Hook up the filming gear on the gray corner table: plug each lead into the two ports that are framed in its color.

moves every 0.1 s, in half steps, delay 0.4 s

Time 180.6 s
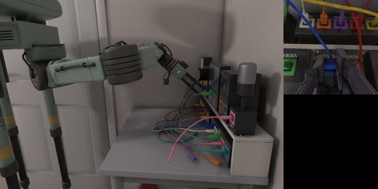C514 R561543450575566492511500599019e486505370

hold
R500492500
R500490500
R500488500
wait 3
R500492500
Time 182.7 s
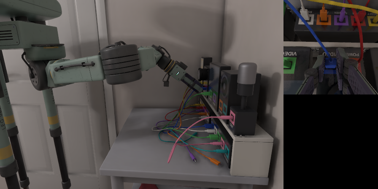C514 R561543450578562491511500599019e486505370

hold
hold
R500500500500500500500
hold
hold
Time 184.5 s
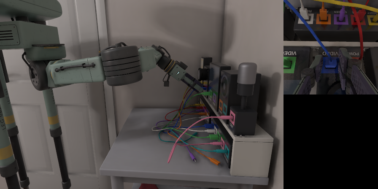C514 R561542450578562491511499599027e486506369

R394478513502520512500e512470524
R400482515504528518500e520456546
R430482508504534522500e516434548
R476482474506538524500e496430524
R520488432508540526500e480460488
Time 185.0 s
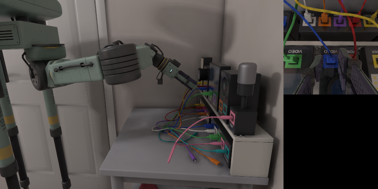C514 R552539451578561490513499599027e485504369

R527494404512540526500e464472460
R507498390514542524500e454476448
R491498384516544522500e452496440
R489500388516542520500e456512442
R491504388518542520500e446494446
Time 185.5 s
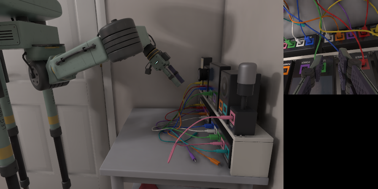C514 R539534446559576472543500590027e485491374

R489502388520542518500e440484450
R487500388520542516500e444502450
R489502388522540514500e450520452
R491518390522540514500e448522454
R491540400520536510500e450510464
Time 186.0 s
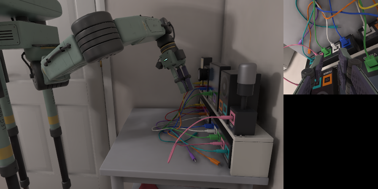C514 R538534419533589467572499570027e472489359

R494570426520536508500e460524468
R496598460520532506500e480552474
R498600484516526504500e490558480
R500580496510518502500
R500544502506510500500
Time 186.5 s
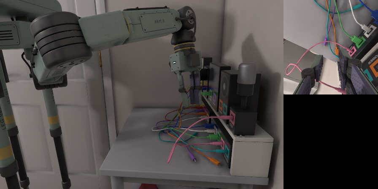C514 R536537389509597479593500538027e457491347

hold
hold
hold
R500500500
hold
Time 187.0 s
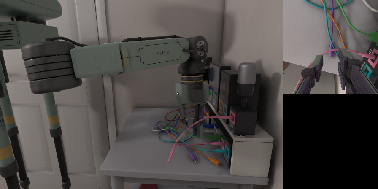C514 R535560381501600493599500513027e454504342

R500500498
hold
hold
hold
R504506512502502500473
R508514526504502502500
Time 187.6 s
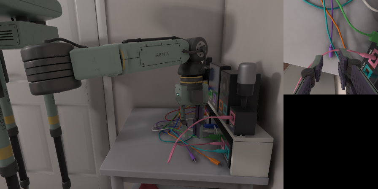C514 R535560381501600493599500513027e454504342

R510524538506504502500
R510530540506504502500
R508540528504502500500e514520506
R504548512e506518502
R502544504
R500530502
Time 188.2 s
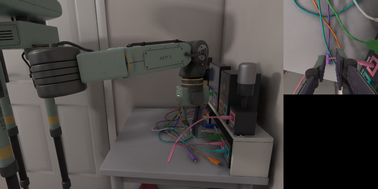C514 R536563386500600496599500512014e457506344

R500514500
hold
hold
hold
R498500496500500500517
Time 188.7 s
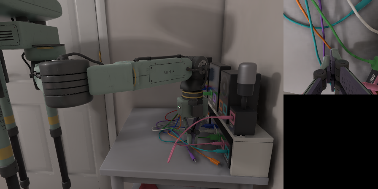C514 R537574390500600498599500511000e460511345

R494500492
R492500488
R492502484
R492502482
R492504482
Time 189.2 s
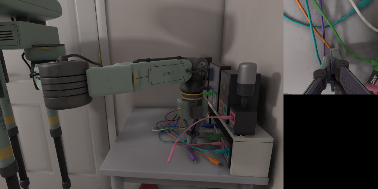C514 R537574389500600498599500511000e459511344

R494508484
R498514484
R500514484
R502512486
R502506492496500500500
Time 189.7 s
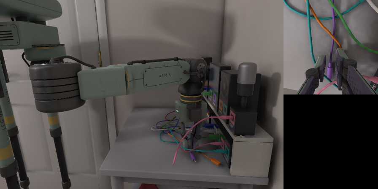C514 R535575385500600498599500511017e456512342

R500504498494500500500
hold
R500502500498500500500
hold
hold
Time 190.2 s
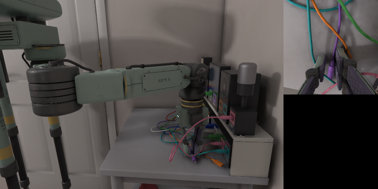C514 R535578382500600496599500511017e455514342

R504502500500500500483
R506502500
R506502498
hold
hold
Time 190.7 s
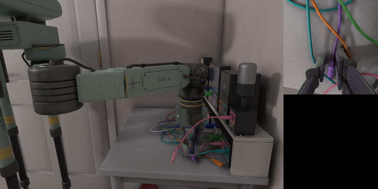C514 R535578382500600495599500511017e455513342

R500500500
hold
hold
R500500500500500500511
hold
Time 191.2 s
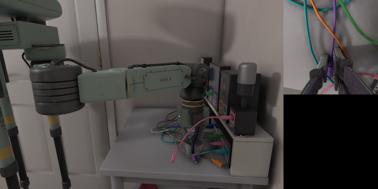C514 R536578381500600495599500511008e456513342

R500498500
hold
hold
hold
R500500498500502500500
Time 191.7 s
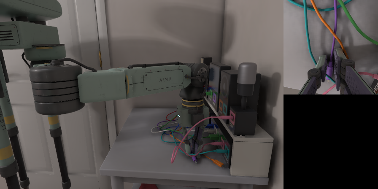C514 R536578381500600495599500511016e456513342

R500500494500508500500e496492498
R500500490500514500500
R498502490500516500500
R498504492500514500500
hold
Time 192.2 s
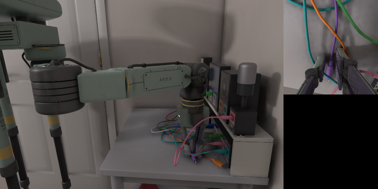C514 R536578381500600495600500509018e456513342

R500502496
hold
hold
hold
hold
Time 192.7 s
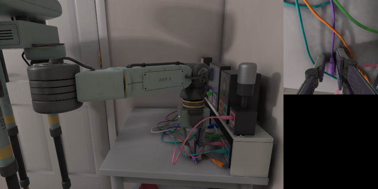C514 R536578380500600495600500499018e455513342

hold
hold
R500502502
R502502504
R504502506
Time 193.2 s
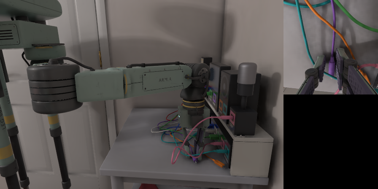C514 R536578379500600495600500499018e455513342

R504502506
hold
R502502504
hold
hold
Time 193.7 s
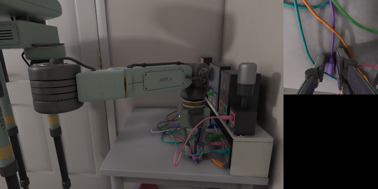C514 R536578380500600495600500499018e455513342

R500502502500500500482
hold
hold
hold
hold
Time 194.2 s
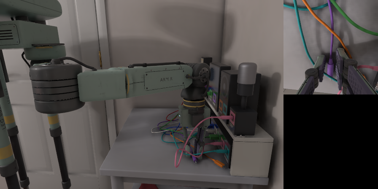C514 R536578380500600495600500499018e456513342

hold
hold
hold
R500500500500500500510
R500500500500500500507
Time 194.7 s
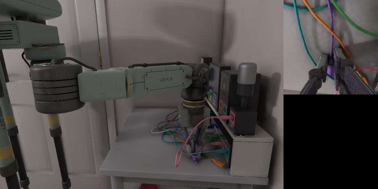C514 R536578380500600495600500499010e456513342

hold
hold
R500500498
R500500494
R500500490
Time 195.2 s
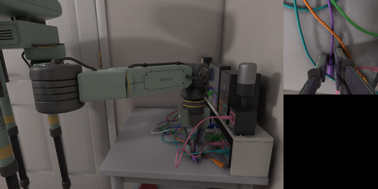C514 R536578380500600495600500499015e456513342

hold
hold
R500502500
hold
hold
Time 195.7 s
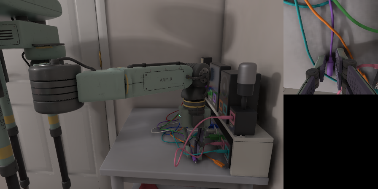C514 R536578379500600495600500499017e455513342

R500502500498500500484
hold
hold
hold
hold
hold
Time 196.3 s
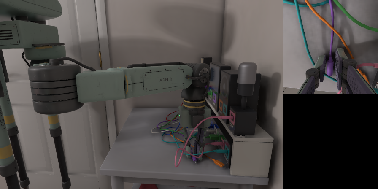C514 R536578379500600494600500499016e455513342

hold
hold
hold
hold
R500488524500496502500
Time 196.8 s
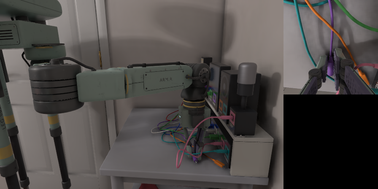C514 R536578379500600494600500499010e455513342

R500476552500492502500
R502470578498478500500e534478522
R503464588498462500500e538474526
R502436560498452500500e522466518
R502406520498450500500e500454506
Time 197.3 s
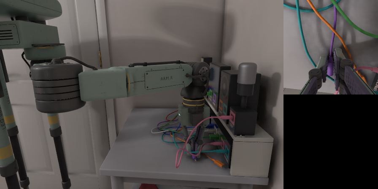C514 R536576383500600494600500501010e456512343

R500394494498446500500e488452500
R500396480498444498500e480452496
R500406460498442498500
R502416448496442498500
R510432474496442498500
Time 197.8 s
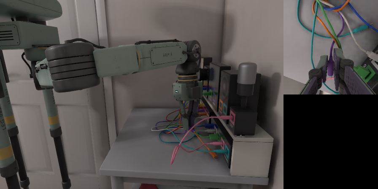C514 R537559397503600492592500538010e463504347

R520444516496442498500
R526466562496442498500e536486528
R529490592498446496500e548490536
R537510602498450496500
R541526592500456496500
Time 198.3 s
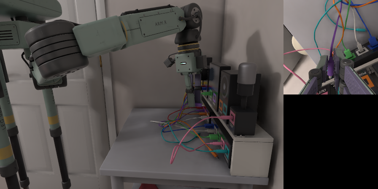C514 R538536389509599493559500581010e457495346

R540540564500468498500
R532540528500482498500
R518524506
hold
hold
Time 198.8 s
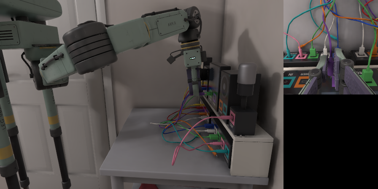C514 R547537412514599497516501599010e471495356

hold
hold
R502500500
R506500500500498500500
R508500500502498500500
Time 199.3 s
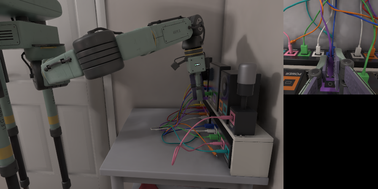C514 R551541414515599497511501599010e474499358

R510502498
R512500498
R512500498
R510500498e502494504
R510500498
R510498500500500498500
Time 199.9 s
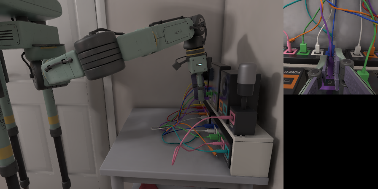C514 R552542414515599498511500599010e475499358

R510498500500500496500
R512496498500500492500
R514496498500500492500
R516494498498500492500
R518492498498500490500
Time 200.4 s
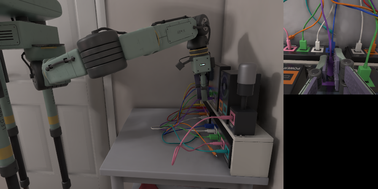C514 R555541414515599498511500599010e476499360

R522492498
R518496498
R524496496
R502502500500500500500
hold
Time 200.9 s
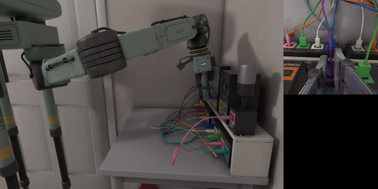C514 R556541413518598498511500599010e476499360

hold
hold
hold
hold
R500500500
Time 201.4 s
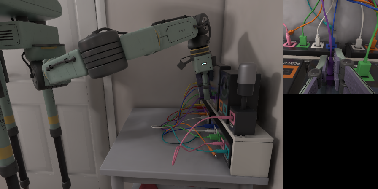C514 R557541413518598498511500599010e476499360

hold
hold
hold
hold
R500500500500500500517
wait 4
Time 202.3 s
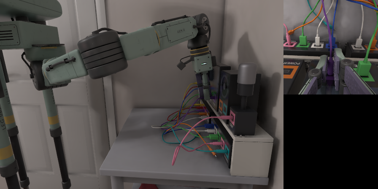C514 R557541413518598498511500599010e476499360

hold
R492490502
R478470504
R452460506500508502500
R424468508500522504500e470472480
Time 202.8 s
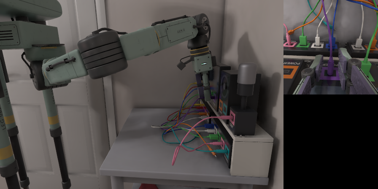C514 R557541413518598498511500599027e476499360

R420480494502534508500
R438492462504542510500
R470506438504546510500
R500518422504550510500
R516538432506550510500e490512488
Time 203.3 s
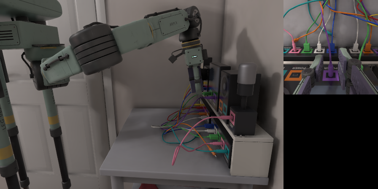C514 R549535415518598497515500599027e472495357

R516564450506552510500e496524490
R508582474506548508500e502536492
R504594490506544506500e500546490
R500588496506538504500e500542492
R500568500504528502500
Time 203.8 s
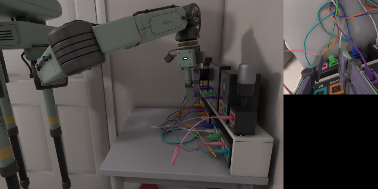C514 R540535401508600495554500584027e465495351

R500542500502516502500
R500518500
hold
hold
R508504508500510498490
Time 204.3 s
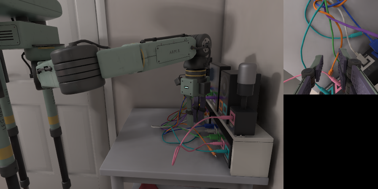C514 R541559396500600500584500555027e465506349

R514512516500520498500
R516522520500522500500
R514528516500518500500
R508526508
R502520502
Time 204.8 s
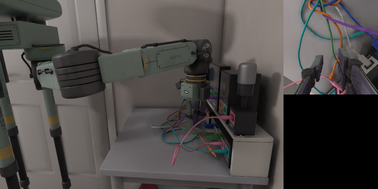C514 R542562397500600500587500550026e466507349

R500512500
hold
hold
hold
R500502500500500500483
